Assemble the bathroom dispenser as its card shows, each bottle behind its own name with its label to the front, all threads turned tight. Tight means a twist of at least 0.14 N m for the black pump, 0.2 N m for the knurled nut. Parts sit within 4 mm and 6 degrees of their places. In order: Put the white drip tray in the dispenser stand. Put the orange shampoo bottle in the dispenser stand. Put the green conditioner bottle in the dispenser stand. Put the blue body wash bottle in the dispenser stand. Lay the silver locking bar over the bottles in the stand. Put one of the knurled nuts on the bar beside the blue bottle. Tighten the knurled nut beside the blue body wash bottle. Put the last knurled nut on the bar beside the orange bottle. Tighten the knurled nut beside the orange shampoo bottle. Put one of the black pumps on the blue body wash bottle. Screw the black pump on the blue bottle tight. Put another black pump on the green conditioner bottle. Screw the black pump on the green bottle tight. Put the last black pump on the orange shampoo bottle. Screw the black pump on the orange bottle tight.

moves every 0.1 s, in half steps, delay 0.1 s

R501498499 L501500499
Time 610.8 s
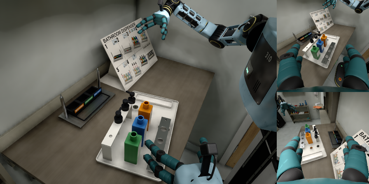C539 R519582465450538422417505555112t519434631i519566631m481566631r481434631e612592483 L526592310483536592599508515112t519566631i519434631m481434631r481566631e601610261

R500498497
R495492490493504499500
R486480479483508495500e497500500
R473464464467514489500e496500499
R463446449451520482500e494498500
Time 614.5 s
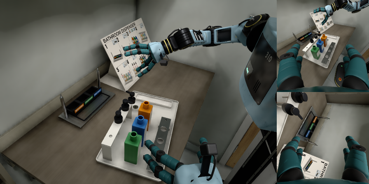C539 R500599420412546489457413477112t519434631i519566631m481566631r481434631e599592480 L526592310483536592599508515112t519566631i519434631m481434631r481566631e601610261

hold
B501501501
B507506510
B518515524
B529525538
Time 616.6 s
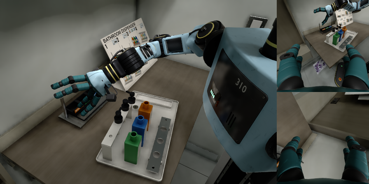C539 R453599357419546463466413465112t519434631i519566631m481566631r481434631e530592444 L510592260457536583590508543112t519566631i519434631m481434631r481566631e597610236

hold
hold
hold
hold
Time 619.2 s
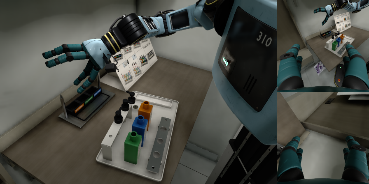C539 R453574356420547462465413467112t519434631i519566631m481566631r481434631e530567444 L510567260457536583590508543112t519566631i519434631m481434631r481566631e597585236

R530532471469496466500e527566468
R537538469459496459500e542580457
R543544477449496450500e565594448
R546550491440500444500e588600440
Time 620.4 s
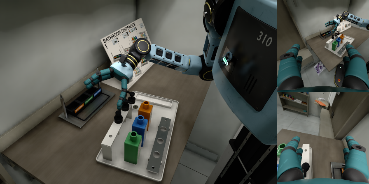C539 R478604373445540426416475549112t519434631i519566631m481566631r481434631e579598417 L510567260457536583590508543112t519566631i519434631m481434631r481566631e597585236

R625586654472554466500e638448437
R621570637480548471500e614444445
R606550612488540478500
R582532582494530483500
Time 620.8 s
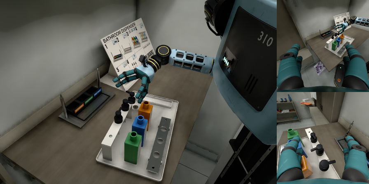C539 R497618398433540438432501573112t519434631i519566631m481566631r481434631e603591406 L510567260457536583590508543112t519566631i519434631m481434631r481566631e597585236

R551518550498518490500
hold
hold
hold
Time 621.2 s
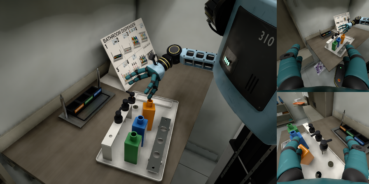C539 R506620407429543444441507580112t519434631i519566631m481566631r481432630e611585402 L510567260457536583590508543112t519566631i519434631m481434631r481566631e597585236

R497506500r500503501
hold
Rt500503500i500497500m500496500
Rt500512500i500488500m500488500
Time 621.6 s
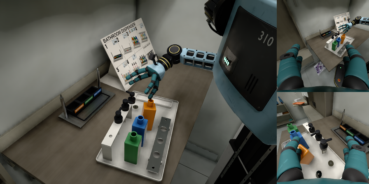C539 R506621407429543444441508580112t519434631i519566631m481566631r481431630e611585402 L510567260457536583590508543112t519566631i519434631m481434631r481566631e597585236

Rt500512500m500488500
Rt500511500i500489500m500489500
Rt500511500i500489500m500489500r500503502
Rt500510500i500489500m500490500
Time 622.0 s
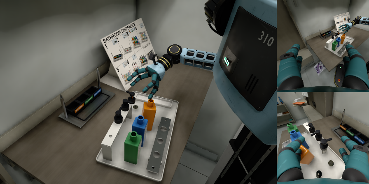C539 R506621407429543444441508580089t519448631i519553631m481553631r481431630e611585402 L510567260457536583590508543112t519566631i519434631m481434631r481566631e597585236

Rt500504500i500492501m500492501r500515505
Rt500514500i500475499m500475499r500537507
Rt500526497i500457492m500456492r500558502
Rt500531495i500453486m500453486r500561494
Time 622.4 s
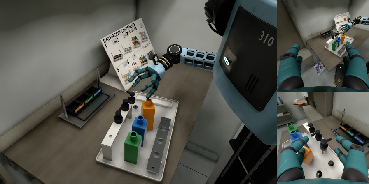C539 R506620407429543444441508580057t519461632i519535632m481535632r481449635e611585402 L510567260457536583590508543112t519566631i519434631m481434631r481566631e597585236

Rt500490500i500516500m500517500r500499494
Rm500533504
R496500499501500501500r500471498
Ri500517500r500486499
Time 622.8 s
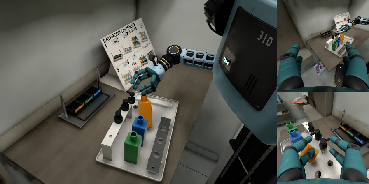C539 R506621407429543444441506580055t519461632i519533632m481533632r481465632e611585401 L510567261457536583590508543112t519566631i519434631m481434631r481566631e597585236

hold
Rr500497500
Rt500503500i500497500m500497500r500503500
Rt500511500i500488500m500488500r500512500
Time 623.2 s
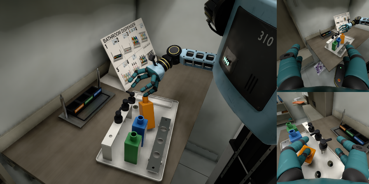C539 R506621407429543444441506580070t519457631i519543631m481543631r481457631e611586401 L510567260457536583590508543112t519566631i519434631m481434631r481566631e597585236

Rt500511500i500488500
Rt500512500i500488500m500488500r500512500
Rt500512500i500488500m500488500r500512500
Rt500503499i500496499m500496499r500504499
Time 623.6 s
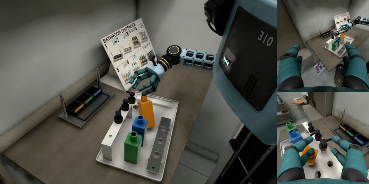C539 R506621407429543444441506580044t519470631i519530631m481531631r481469631e611586401 L510567260457536583590508543112t519566631i519434631m481434631r481566631e597585236

Rt500513496i500480494m500480494r500520494
Rt500503500i500496500m500496500r500504500
Rt500514496i500481494m500481494r500519494
Rt500498501i500503502m500503502r500497502
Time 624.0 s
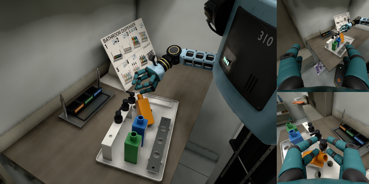C539 R506621407429543444441506580022t519480630i519518629m481518629r481482629e611586401 L510567260457536583590508543112t519566631i519434631m481434631r481566631e597585236

Rt500498501
R499502501501500501500m500508503
R496504499
R496506499503500503500i500502501
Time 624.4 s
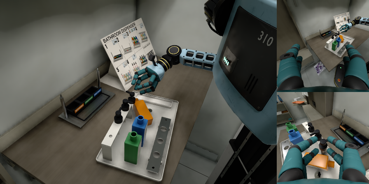C539 R506621407429543444441505580024t519479631i519520630m481520631r481480630e611586401 L510567260457536583590508543112t519566631i519434631m481434631r481566631e597585236

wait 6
R499500501
hold
hold
hold
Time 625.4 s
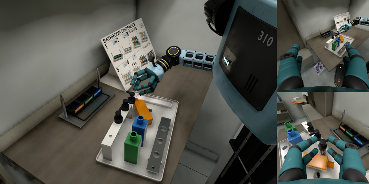C539 R505622407428543445441504580026t519479631i519521631m481521631r481480631e610586401 L510567260457536583590508543112t519566631i519434631m481434631r481566631e597585236

R493506496499498499500
R485510489
R474514481
R467516477499500499500
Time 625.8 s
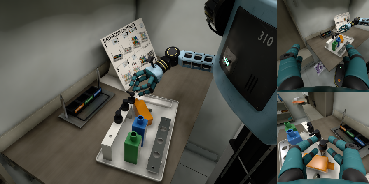C539 R504623406429543444440505580026t519479631i519521631m481521631r481480631e610587402 L510567260457536583590508543112t519566631i519434631m481434631r481566631e597585236

R468516476
R474516481499500499500
R484510488
R491504495
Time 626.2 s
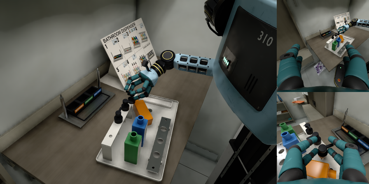C539 R498626402429543444440506580026t519479631i519521631m481521631r481480631e606589402 L510567260457536583590508543112t519566631i519434631m481434631r481566631e597585236

hold
Rt500504500i500495500m500496500r500504500
hold
Rt500504500i500495500m500496500r500504500
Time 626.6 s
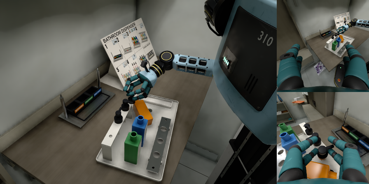C539 R498626401429543444440506580022t519481631i519519631m481519631r481481631e605590402 L510567260457536583590508543112t519566631i519434631m481434631r481566631e597585236

Rt500504500i500495500m500496500r500504500
Rt500504500i500495500m500496500r500504500
Rt500504500i500495500m500496500r500504500
Rt500504500i500495500m500496500r500504500
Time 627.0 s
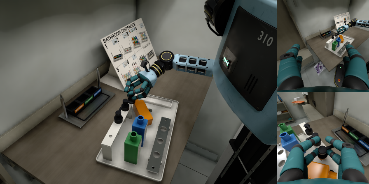C539 R498626401429543444440506580011t519486631i519513631m481514631r481486631e605590402 L510567260457536583590508543112t519566631i519434631m481434631r481566631e597585236

Rt500504500i500495500m500496500r500504500
Rt500504500i500495500m500496500r500504500
Rt500504500i500495500m500501500r500499500
Rt500504501i500496500m500501500
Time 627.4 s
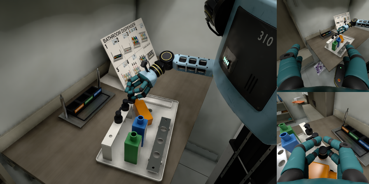C539 R498626401429543444440506580001t519491631i519508631m481512631r481488631e605590402 L510567260457536583590508543112t519566631i519434631m481434631r481566631e597585236

Rt500504501i500497500
Rt500501499i500496498m500495499r500504499
Rt500503498i500493497m500492498r500508498
Rt500503498i500492497m500492498r500508498
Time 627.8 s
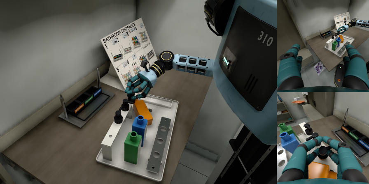C539 R498626401429543444440506580000t519493631i519506632m481512631r481488631e605590402 L510567260457536583590508543112t519566631i519434631m481434631r481566631e597585236

hold
hold
R509496508
R520488516
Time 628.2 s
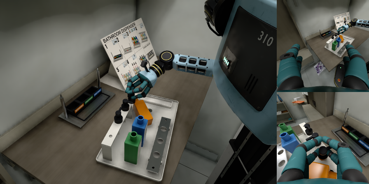C539 R498626401429543444440506580000t519493631i519505631m481511631r481489631e605590402 L510567260457536583590508543112t519566631i519434631m481434631r481566631e597585236

R539476531500498500500i500495497
R551460539500494500500
R541430527501486501500t500503499
R520400502501478501500
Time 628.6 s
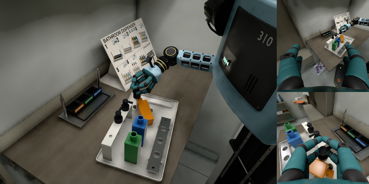C539 R504621406430543443439506579000t519493631i519505631m481510631r481490631e609587403 L510567260457536583590508543112t519566631i519434631m481434631r481566631e597585236

R492380473503468503500
R470372450504460501500i500495498
R454374432506454503500
R446386417506450503500t500502499
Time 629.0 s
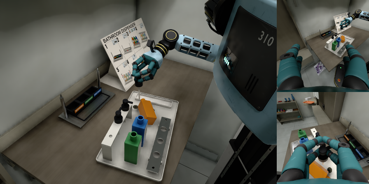C539 R503602401441544432426503567000t519493631i519505631m481509631r481491631e608585412 L510567260457536583590508543112t519566631i519434631m481434631r481566631e597585236

R444412399506448503500
R442440383506446503500
R441470369506448503500
R441494364506450503500
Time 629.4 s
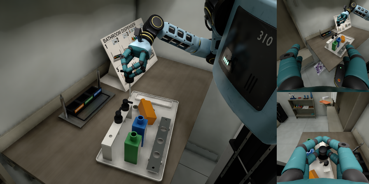C539 R494589384463546420409501542000t519492631i519505631m481509631r481491631e590588430 L510567261457536583590508543112t519566631i519434631m481434631r481566631e597585236

R442514362506454500500i500496498e336512515
R444528369506458500500e347516486
R453544389504464501500
R464554412504472501500
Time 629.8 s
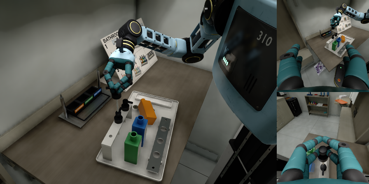C539 R485591362485549414401500517000t519492631i519505631m481509631r481491631e563590435 L510567261457536583590508543112t519566631i519434631m481434631r481566631e597585236

R478554444501482501500
R490546469501488501500
R498530487
L503498503
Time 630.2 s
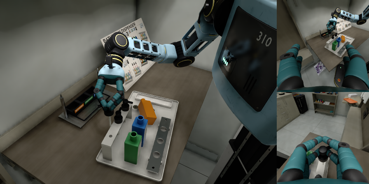C539 R481599353495550413400500506000t519492631i519505631m481509631r481491631e552592430 L510567260457536583590508543112t519566631i519434631m481434631r481566631e597585236

Rt500502499
hold
hold
R504506498504508501500
R508514497507516501500
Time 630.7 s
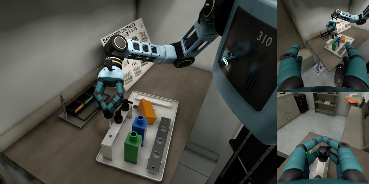C539 R481601352495550414400499505000t519492631i519505631m481509631r481491631e551592430 L510567260457536583590508543112t519566631i519434631m481434631r481566631e597585236

R510532498507518501500
R507548498504514501500t500501499
R506562500
R503568500
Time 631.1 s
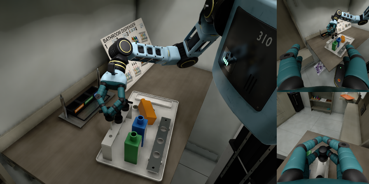C539 R481605352488553416401499514000t519492631i519505631m481509631r481491631e556593430 L510567260457536583590508543112t519566631i519434631m481434631r481566631e597585236

R504584504t500502499
R495502506500500500500
R486476506493500502500t500501499i500498498m500497499r500503499
Rt500499500i500502499m500499500r500501500
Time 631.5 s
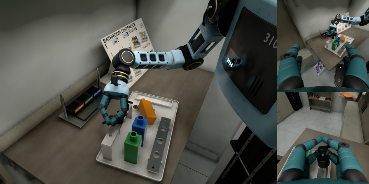C539 R482613350486553416401498515000t519492630i519505631m481507630r481493630e558594428 L511567259457536583590508543112t519566631i519434631m481434631r481566631e597585236

Rt500497500i500505500m500502501r500499501
Rt500497501i500506501r500498501
Rt500498501i500504501
hold
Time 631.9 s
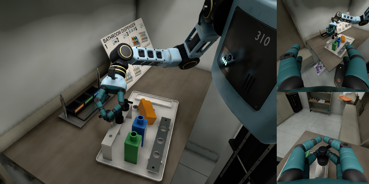C539 R481607351486551415401497515003t519489631i519509630m481508631r481492631e557594429 L510567261457536583590508543112t519566631i519434631m481434631r481566631e597585236

Rt500501500
Ri500499500
hold
Rt500501500
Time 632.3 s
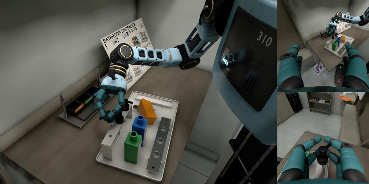C539 R481607351486551415401497515005t519489631i519510631m481508631r481491631e557594429 L510567261457536583590508543112t519566631i519434631m481434631r481566631e597585236

Rt500501500i500499500
Rt500501500
hold
Rt500505500i500495500m500496500r500504500
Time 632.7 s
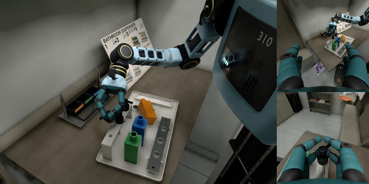C539 R481607351486551415401497515003t519490631i519509631m481508631r481491631e557594429 L510567260457536583590508543112t519566631i519434631m481434631r481566631e597585236

hold
R501498501t500503500i500497500m500498500r500503500
R501488501t500502498i500496497m500495497r500504497
R503480503i500496497m500496497r500504497
